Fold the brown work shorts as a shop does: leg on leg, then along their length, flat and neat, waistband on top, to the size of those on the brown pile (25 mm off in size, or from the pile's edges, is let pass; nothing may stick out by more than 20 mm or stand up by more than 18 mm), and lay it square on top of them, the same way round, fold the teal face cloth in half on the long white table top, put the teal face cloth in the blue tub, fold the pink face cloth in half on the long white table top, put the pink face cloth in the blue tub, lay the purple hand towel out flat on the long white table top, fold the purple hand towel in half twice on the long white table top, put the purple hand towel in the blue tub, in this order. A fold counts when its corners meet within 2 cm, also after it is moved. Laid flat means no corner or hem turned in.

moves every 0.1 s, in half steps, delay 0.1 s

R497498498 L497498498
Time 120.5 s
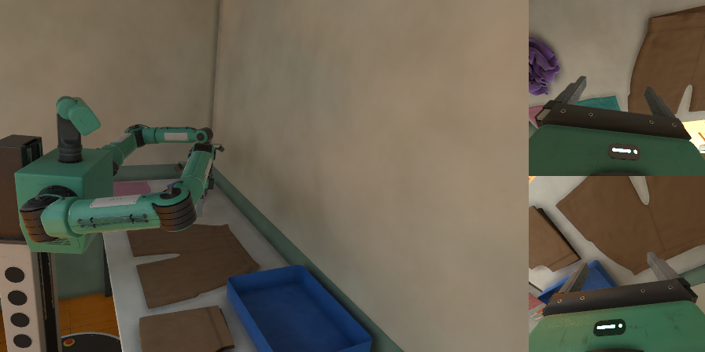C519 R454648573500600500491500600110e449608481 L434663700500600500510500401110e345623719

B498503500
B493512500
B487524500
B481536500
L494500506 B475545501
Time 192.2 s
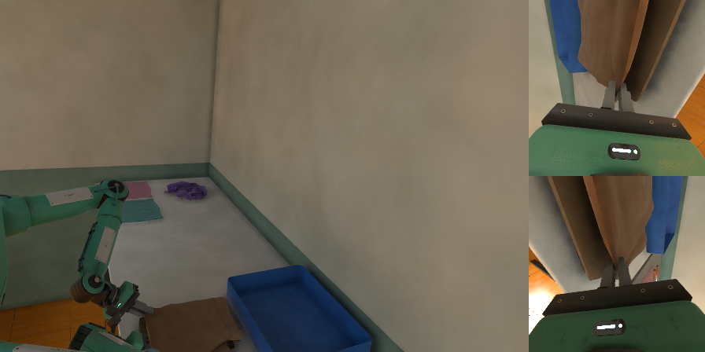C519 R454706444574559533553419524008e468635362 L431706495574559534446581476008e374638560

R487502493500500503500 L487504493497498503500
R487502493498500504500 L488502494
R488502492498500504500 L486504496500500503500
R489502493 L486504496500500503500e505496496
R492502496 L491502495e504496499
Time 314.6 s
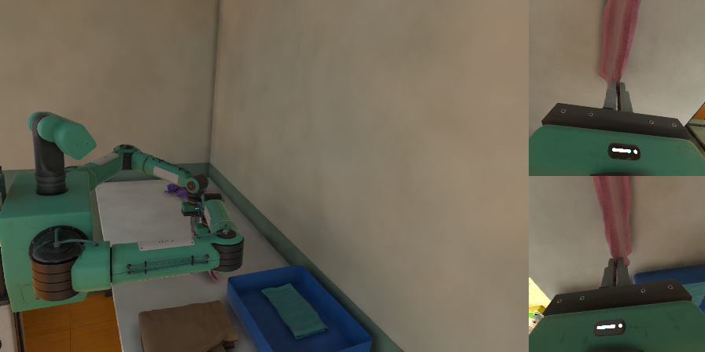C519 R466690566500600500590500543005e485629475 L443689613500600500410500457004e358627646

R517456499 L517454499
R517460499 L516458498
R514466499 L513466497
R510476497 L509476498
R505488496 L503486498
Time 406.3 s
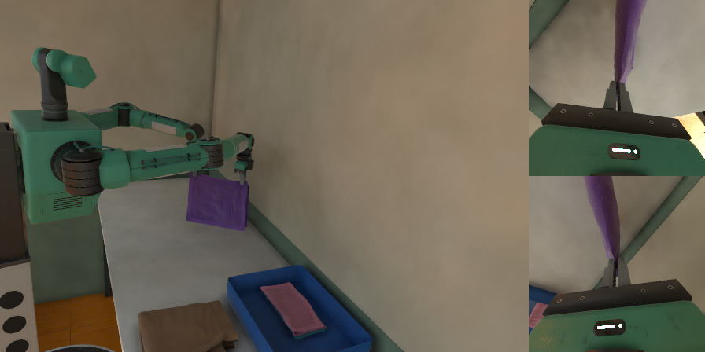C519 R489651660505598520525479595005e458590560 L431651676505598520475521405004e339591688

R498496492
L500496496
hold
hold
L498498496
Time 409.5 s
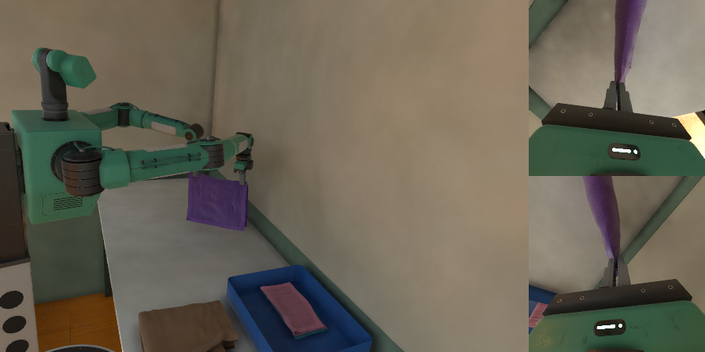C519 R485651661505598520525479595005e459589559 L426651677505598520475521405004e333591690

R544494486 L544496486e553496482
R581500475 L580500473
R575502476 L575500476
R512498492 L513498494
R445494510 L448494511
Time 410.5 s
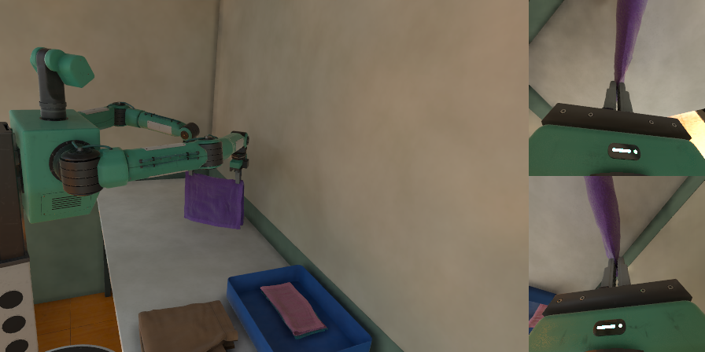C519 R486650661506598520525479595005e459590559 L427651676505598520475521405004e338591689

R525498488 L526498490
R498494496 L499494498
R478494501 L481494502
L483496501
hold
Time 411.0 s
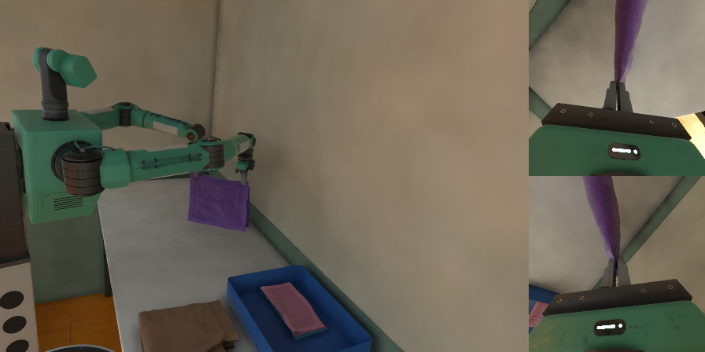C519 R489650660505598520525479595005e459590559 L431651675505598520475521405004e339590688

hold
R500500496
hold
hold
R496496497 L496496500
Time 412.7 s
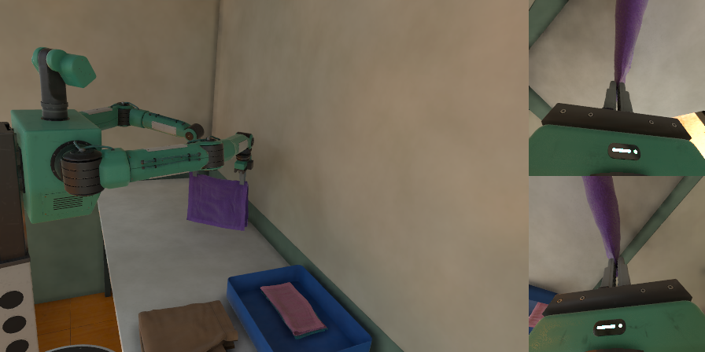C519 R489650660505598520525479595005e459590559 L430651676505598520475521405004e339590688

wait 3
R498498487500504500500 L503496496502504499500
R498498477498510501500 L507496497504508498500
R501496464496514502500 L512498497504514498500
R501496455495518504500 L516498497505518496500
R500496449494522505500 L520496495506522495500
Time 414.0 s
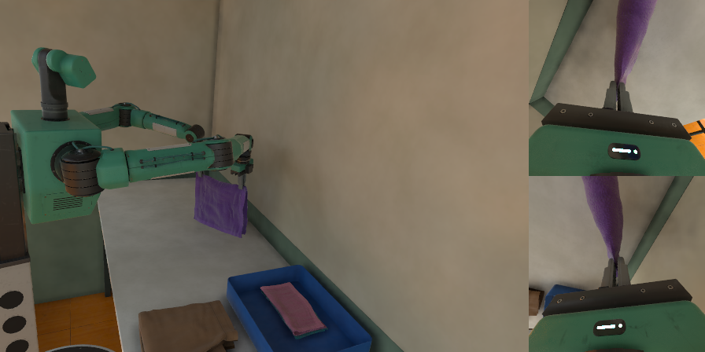C519 R488650642505599511554488584005e469584543 L439650675517595525449530419004e341591687

R497498451494526505500 L527498492508526494500
R498496453493526503500 L527498492508526494500e513496494
R496498453493524503500 L528498489506524495500
R494498454494524505500 L529494491506524495500
R495496456494526505500 L529496491506526495500
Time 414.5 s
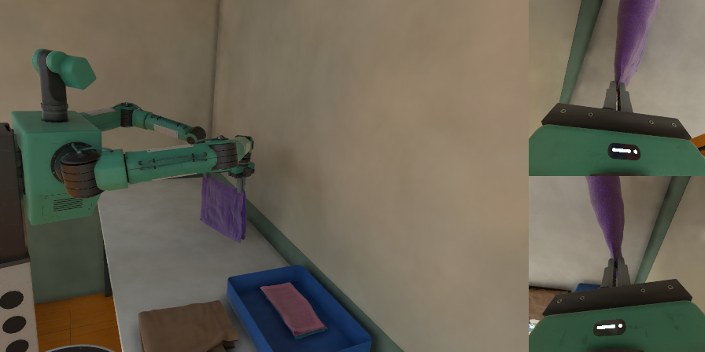C519 R488650631503600505570494571005e472583536 L446650673527593526435537433004e343590686

R494498459494524505500 L528498489506526495500
R492498460494524507500 L529498486506524493500
R492498460497524508500 L532496487505524491500
R492498460497524508500 L533496486504524489500
R491498462497524508500 L534498484501524488500
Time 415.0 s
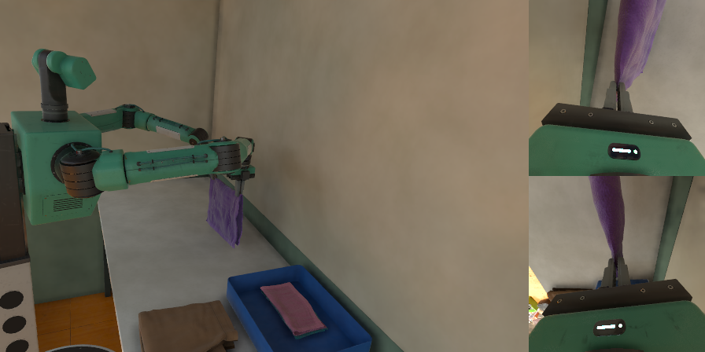C519 R486650619497600500586502551005e476581526 L456650671539589523423545454004e346592685

R492498464497526508500 L534498482502524490500
R492498464498526510500 L534498482502524490500
R490498465498524510500 L537496480504526489500
R490498465497524508500e507498477 L537496480503526488500e519508493
R488498466497524508500e506496480 L538498478501524488500
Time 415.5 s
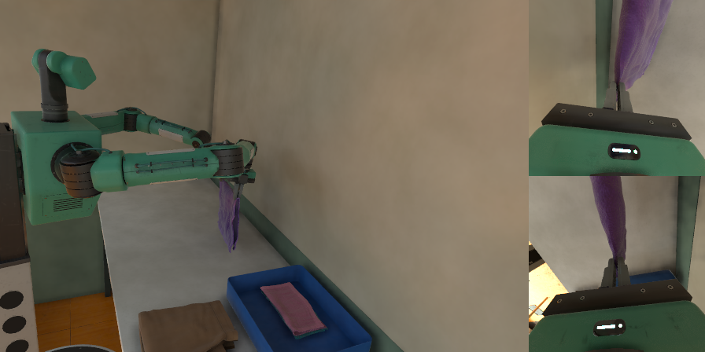C519 R484650609489599499595511530005e478581517 L466650666551585514419553474004e349595684

R489496468497524508500 L538498478502524490500
R489498468498524510500 L538500478502524490500
R492498468498524510500 L540496477504524489500
R490498469497524508500 L541498474504524489500
R488498470497524508500 L541498474502524490500
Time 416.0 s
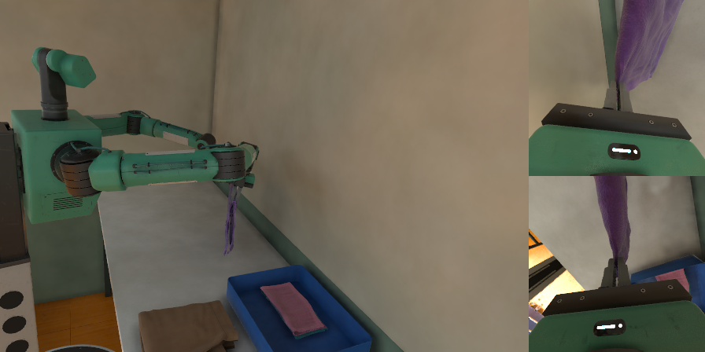C519 R482650601481598501598519508005e479581508 L477650660560580503421561493004e355598680

R487498473497524508500 L537498476501522488500
R489498476497522508500 L534496478502520490500
R492498484499516507500 L527498483501516493500
R495498489500512504500 L518498487502512495500
R495498494
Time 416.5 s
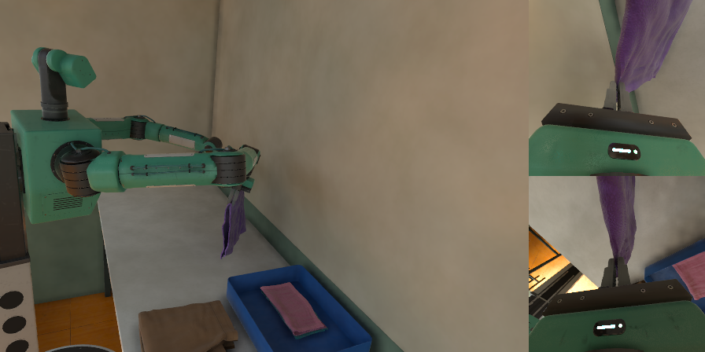C519 R480650595475597503596526489005e480582501 L487650655566575492425566508004e360603677

L499496498
R496496500
hold
hold
hold
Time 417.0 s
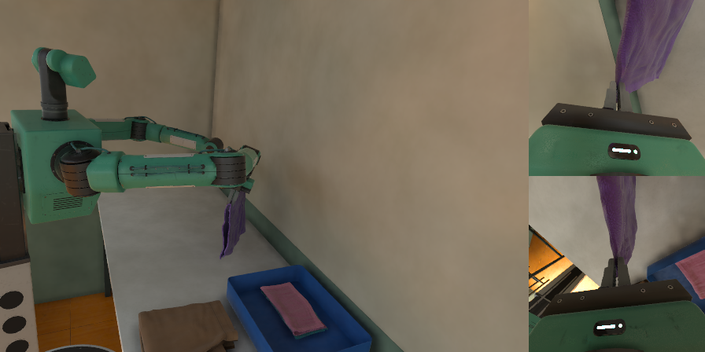C519 R480650594474597504596526487005e480582501 L488650654566575492426567510004e361603676

R498498501
R499500503
L496498502
hold
L497498499
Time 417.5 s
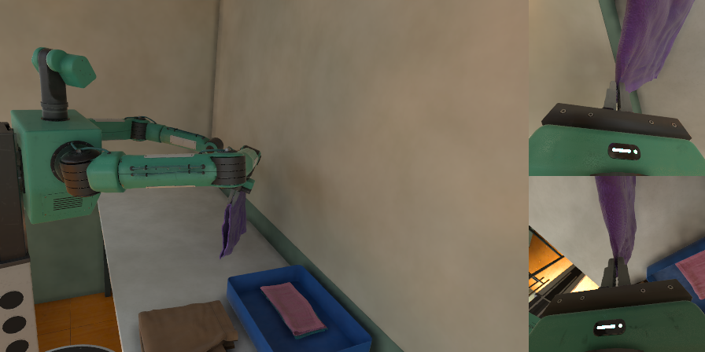C519 R480651595474597504596526488005e480582502 L488650654566575492426567510004e361603676

hold
hold
hold
hold
hold
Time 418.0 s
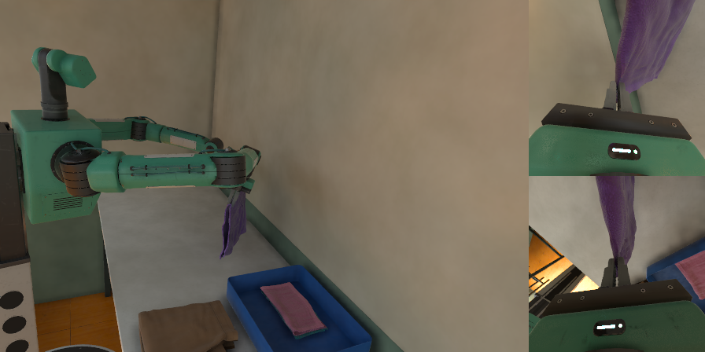C519 R480651595474597504596526488005e480582502 L488650654566575492426567510004e361603676

hold
hold
hold
hold
hold
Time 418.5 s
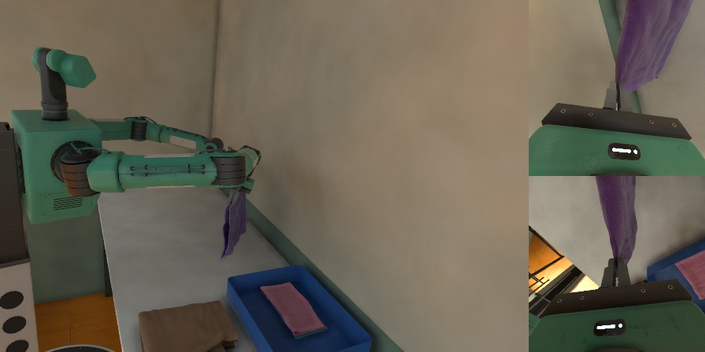C519 R480651595474597504596526488005e480582502 L488650654566575492426567510004e361603676

hold
hold
hold
hold
hold
hold
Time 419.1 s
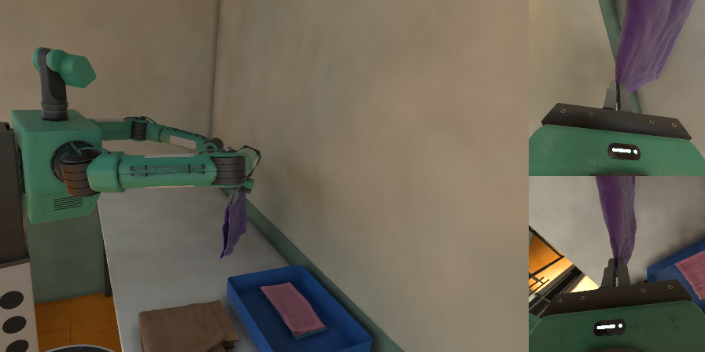C519 R480651595474597504596526488005e480582502 L488650654566575492426567510004e361603676

hold
hold
R493506499 L494508501499502498500
R491518500 L491520500e500508500
R485530501499500498500 L485532501499500498500e495512503
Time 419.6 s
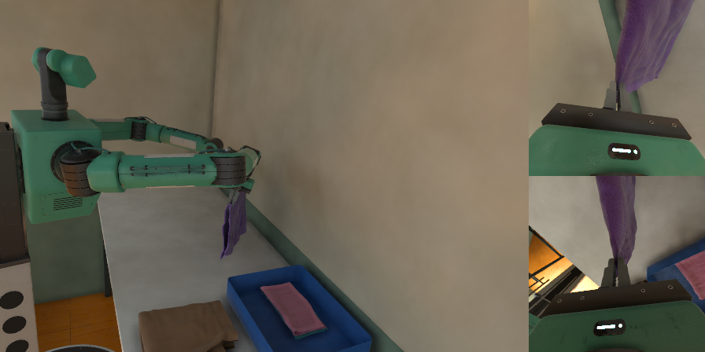C519 R480652595474597504596526488005e480583502 L488652655566574491426567510004e360603677

R478538501 L478536501498500496500e487524506
R472538502498502496500 L470540503
R464536504498502496500 L464536504500500496500
R456530505500500496500 L456530505
R449528504500500496500 L450526506
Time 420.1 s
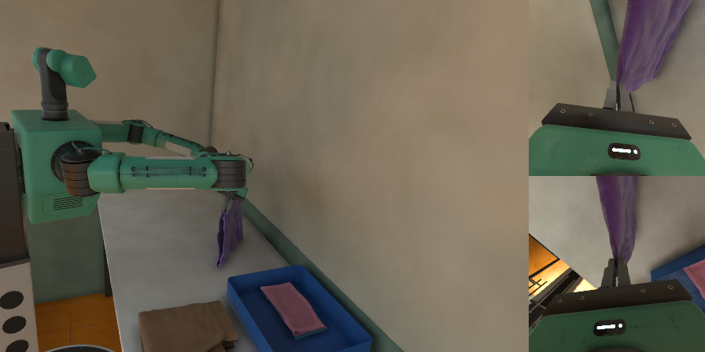C519 R473662596477597503596523487005e480586504 L481662655568572491428569509004e353609681

R449528504499500494500 L447528505499502498500
R452528505499500494500 L452530505500502496500
R454530506499500494500e498502523 L454532506500500496500
R455534503498500492500 L456534505
R457536503498500490500 L458536504498500496500
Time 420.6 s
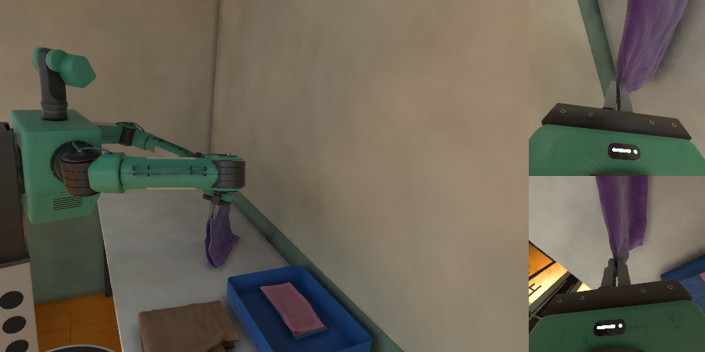C519 R460671597483598502598518487005e480587509 L468671657570571491430571509004e341614685

R460536504500502491500 L457538503
R460536504500502491500 L460536504500500496500
R459536502498500490500 L460536504
R460538504498500490500 L459538502500500496500
R460536504499500489500 L461538505
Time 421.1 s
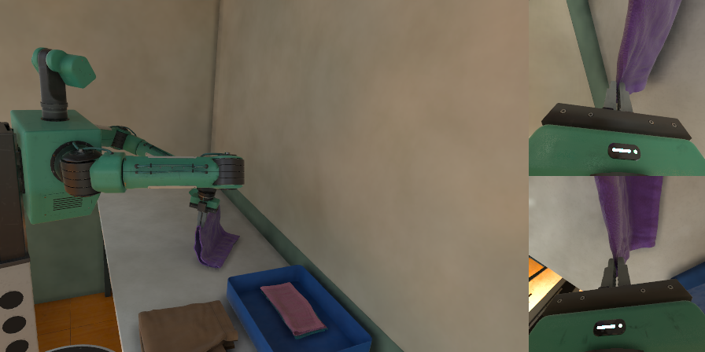C519 R450681599491600501599509487005e479590518 L457682659572569490432572509004e330621687

R460536504499500489500 L461536503498500496500
R461536503498500487500 L461536503
R461536503499500485500 L461536503500500496500
R461536503499500483500e482510555 L461538503e486516498
R461538503497500484500e479512559 L461536503500500496500e473516499
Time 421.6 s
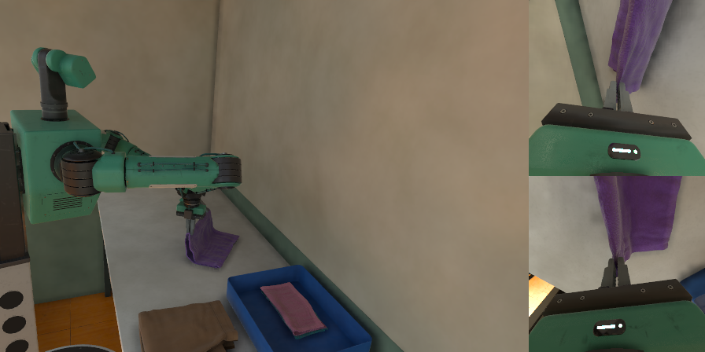C519 R439692600503600500599497486005e475593530 L447692660574567490434575508004e321626688

R461538503498500486500 L461534503e468522497
R461536503499500485500 L461538503498500496500
R461534503499500483500 L463536502
R461536501497500484500 L461536503501500497500
R461536501497500484500 L461534503501500497500
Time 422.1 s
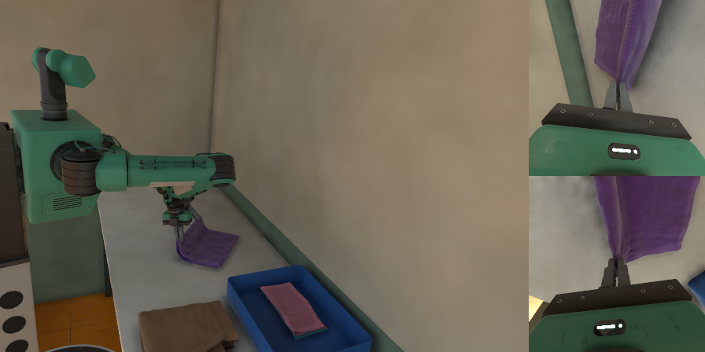C519 R429702602518598497597482487005e468599545 L437703661575565489436576508004e311632687

R461534503499500483500 L463534502
R463534502499500483500 L463534502
R465532501499500485500 L463532502
R468530502498500486500 L468528502
R476522500498500487500 L476522500
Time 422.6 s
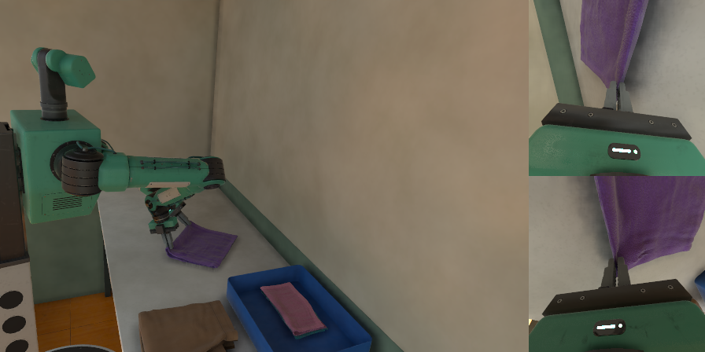C519 R419712603532595496594467487005e458608559 L427713663576564490436577508004e304636685

R482514500500500491500 L482514500
R492506497 L490506498
hold
L501498497
R499498498
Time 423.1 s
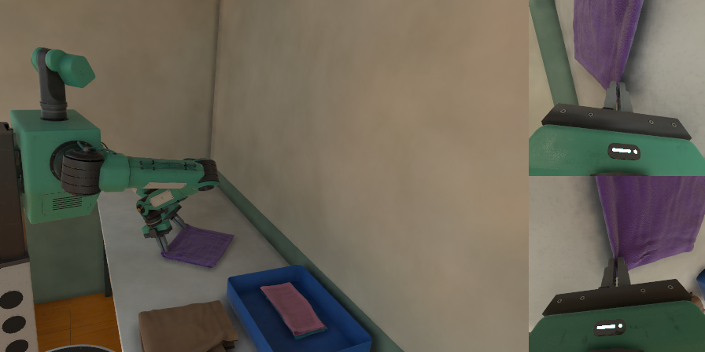C519 R416715603537593495592463487005e456610561 L423716663576564490436577508004e302637685

hold
hold
R500500496 L501496497
R502500495 L502496495
L502498495
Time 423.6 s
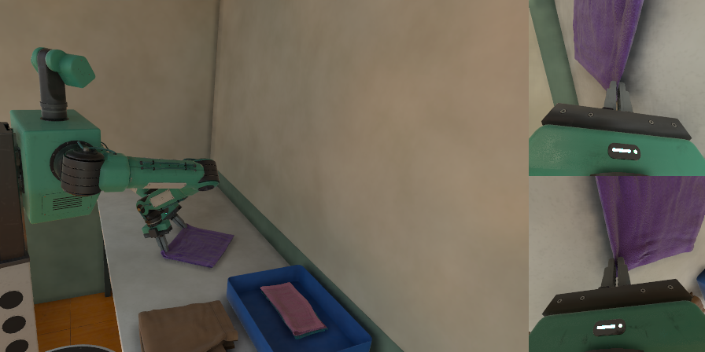C519 R416715603537593495592463487005e456610561 L424716663576564490436577508004e302637685

hold
hold
R499498498499500498500
L499496498501500497500
L499492498499500494500
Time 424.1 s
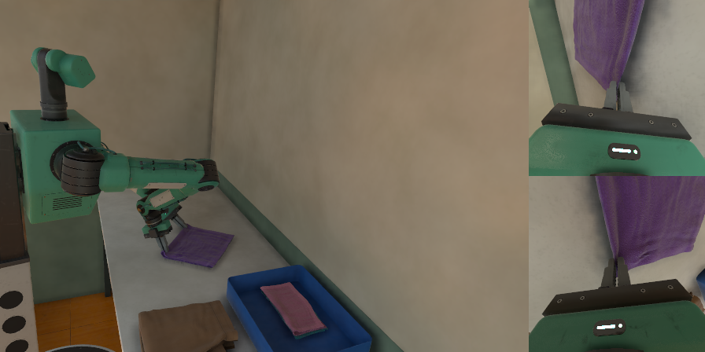C519 R416715603537593495592462487005e455610562 L424716663576564490437577508004e302638685

L500488496499500489500
L500484496497500484500
L501482497498498481500
L501480497499498478500
L501478497498500477500
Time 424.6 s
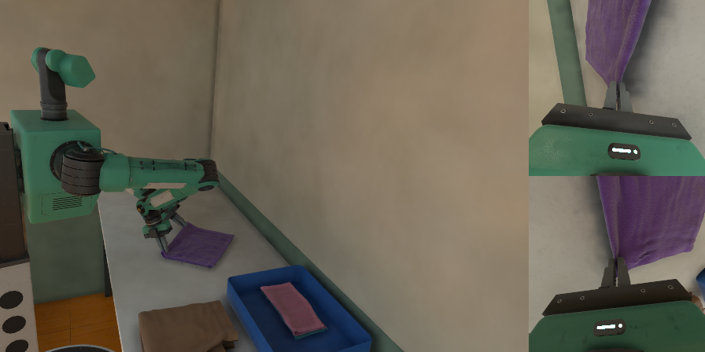C519 R416715603537593495592462487005e455610562 L424712663585552489448585507004e295644681

L501478497496500478500
L503478496496498478500
L503478496498498477500
L503478496499500478500
L505478496499500478500
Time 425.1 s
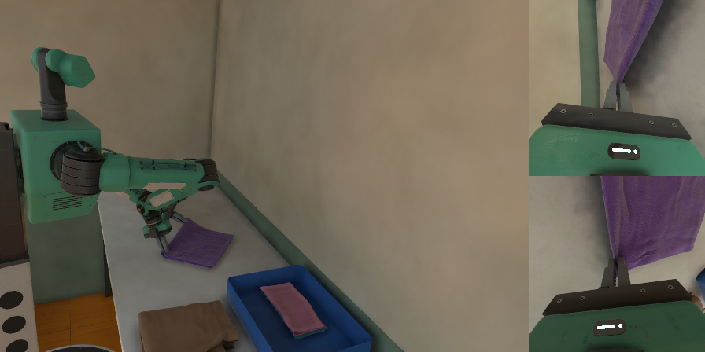C519 R416715603537593495592462487005e455610562 L425707662593534488466594504004e288653675

L505480496498498477500
L505480496496498478500
L504480494497500479500
L503480492497500479500
L502484495498498481500
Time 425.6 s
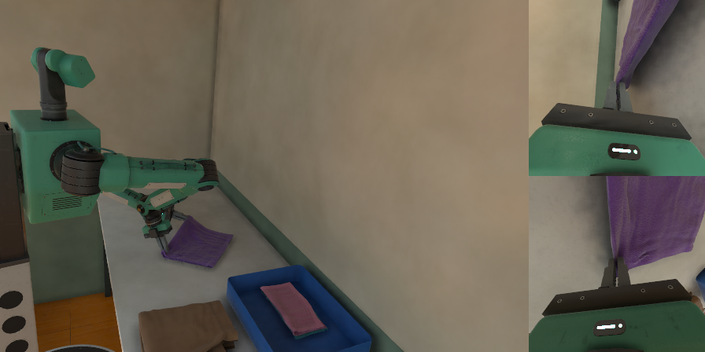C519 R416715603538593495592462487005e455610562 L426702661598515487485599502004e286660668

L502488495498498487500
L503490496500500491500
L501494497500500496500
L499498498
hold
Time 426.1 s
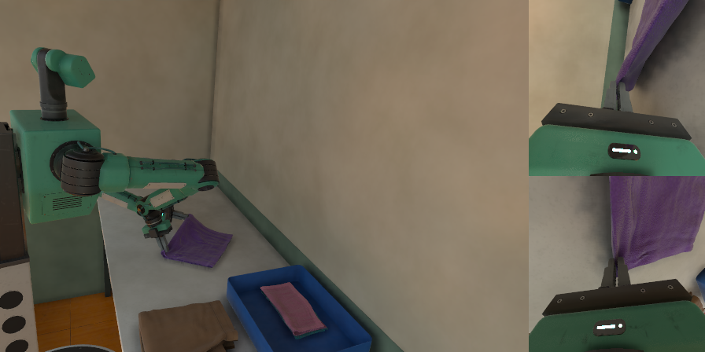C519 R416715603538593495592462487005e455610562 L426700661599508487492600501004e285663665

hold
hold
R506490495498500496500 L508494498
R514480496498498492500 L517490499
R522470494498498487500e499472507 L525486497
R530462493499500485500e499466507 L531484496
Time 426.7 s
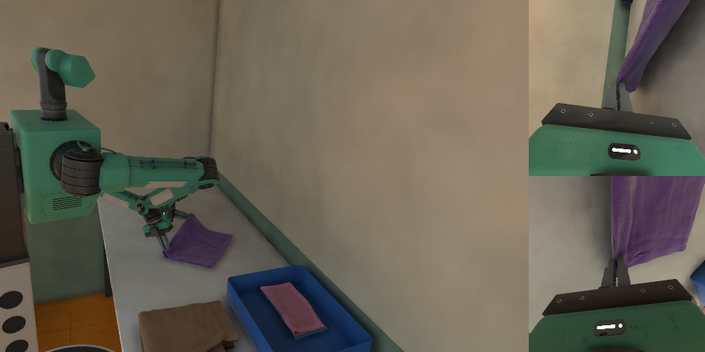C519 R418712603542590494590457489005e455607562 L430699661599508487492600501004e288663666

R537456494498500481500e499462507 L537478498
R539452495497500479500e497460508 L541474498
R539452495498500481500 L540472496501500502500
R539452493496500482500 L539472495
R539452493497500484500 L539470495
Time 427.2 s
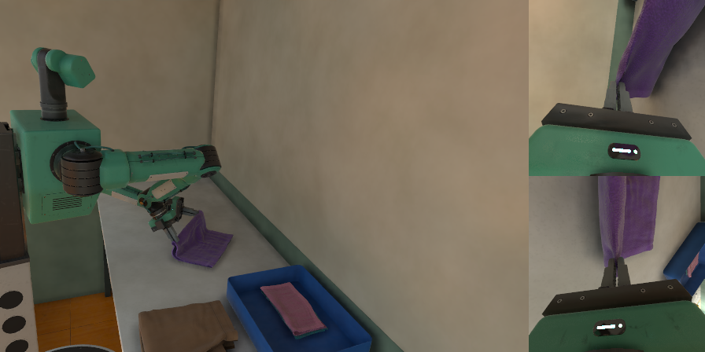C519 R429699602557582493581443490005e455596563 L440693660599509487491600501004e297663668

R539452495499500483500 L540468496
R541452494499500483500 L539466497
R541454494498500486500 L539464497
R540454496498500486500 L538462495
R540454496498500486500 L539462495
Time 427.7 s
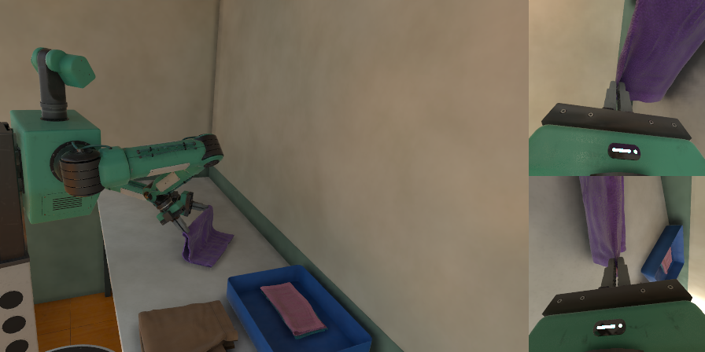C519 R440687601568573491573432491005e457586561 L451684660599509487491600501004e306660670

R539454497498500487500 L540462496
R540454496499500489500 L540460496
R541456498499500489500 L540460496
R541456498499500489500 L539460497
R539456497e505464482 L539460497
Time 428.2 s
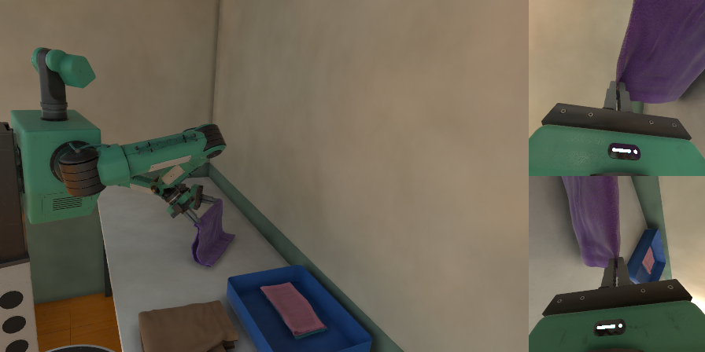C519 R451675601575566490565425492005e458576557 L462674660599509487491600501004e317656672

R539456497500500496500e506462480 L539458495
R538460495 L537460494
R532464494 L532464494
R524470495 L526474494
R518478496 L518480496
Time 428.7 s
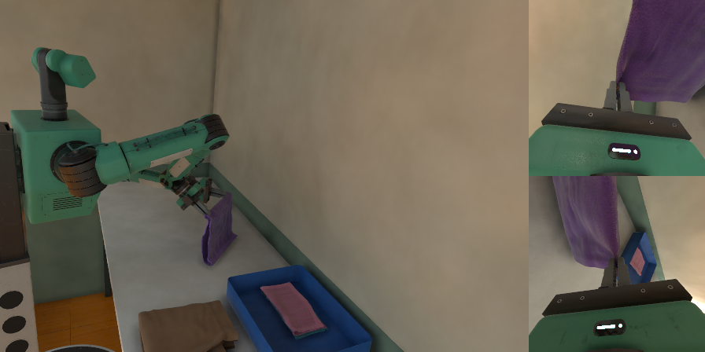C519 R460665601576565491564424492005e461568551 L472665659599509488491600501004e326651674

L507488497
hold
hold
R499498498
L499496498502502499500
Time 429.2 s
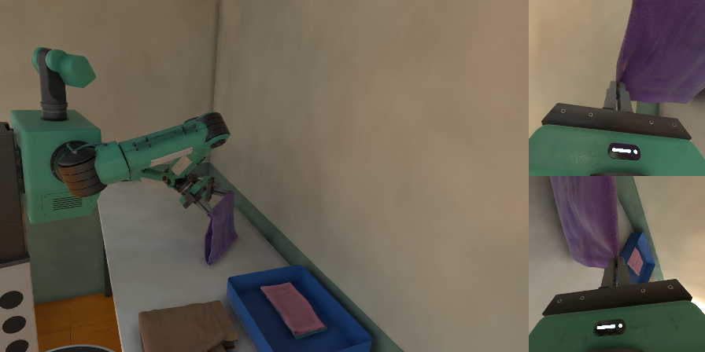C519 R462664601576565490564424492005e461567550 L473664659599509488491600501004e327651674

hold
hold
hold
hold
hold
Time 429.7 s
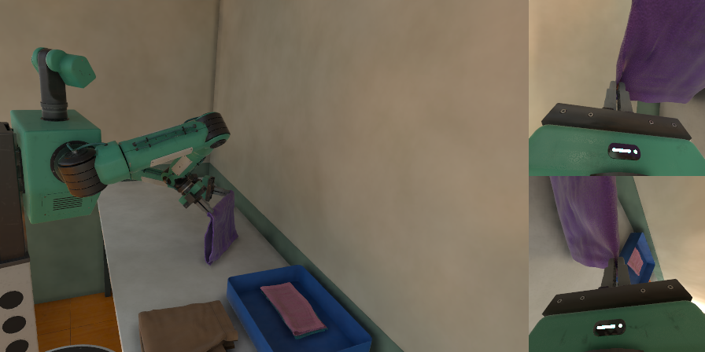C519 R462664601576565490564424492005e461567550 L473664659599509487491600502004e327650675

hold
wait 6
R500496496502500504500
R501494497502500510500
R501492497502502519500 L498498496
R501492497502502523500 L496498497
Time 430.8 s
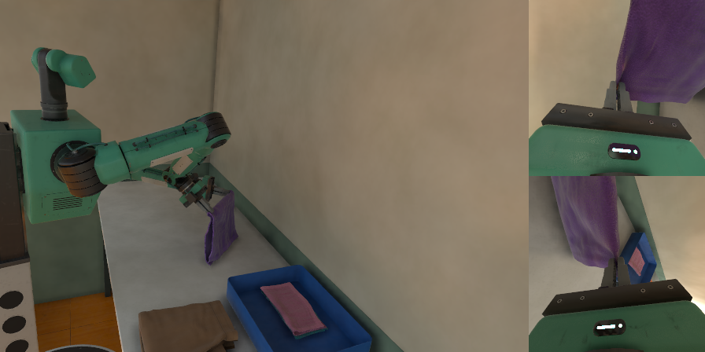C519 R462663601572569491568427491005e463566546 L473664660599509487491600502004e327650675

R500494496504500527500 L495498498
R498494496506500531500 L495498498
R496496497505500533500 L492500497
R495496498504500531500 L490500498
R495498498506500531500 L491500500499500498500
